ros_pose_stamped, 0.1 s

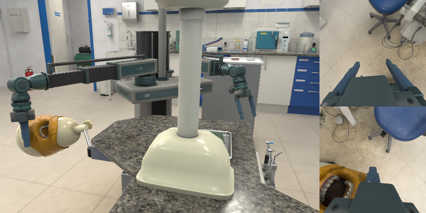R 352 -846 734, 13 -2 -99, -12 -99 0, 0. L 570 170 755, 42 1 -91, 0 -100 -1, 80. Camera 1397 -810 1160, -84 46 -28, 48 88 0
right_pose: {position: {x: 0.3521, y: -0.8456, z: 0.7341}, orientation: {x: 0.996, y: -0.058, z: 0.067, w: 0.004}}
right_gripper: {position: 0.0000}
left_pose: {position: {x: 0.5697, y: 0.1699, z: 0.7548}, orientation: {x: -0.977, y: 0.000, z: -0.214, w: 0.003}}
left_gripper: {position: 0.0800}

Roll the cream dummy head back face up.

right_pose: {position: {x: 0.3522, y: -0.8455, z: 0.7354}, orientation: {x: 0.996, y: -0.058, z: 0.067, w: 0.004}}
left_pose: {position: {x: 0.5697, y: 0.1699, z: 0.7557}, orientation: {x: -0.977, y: 0.000, z: -0.214, w: 0.003}}
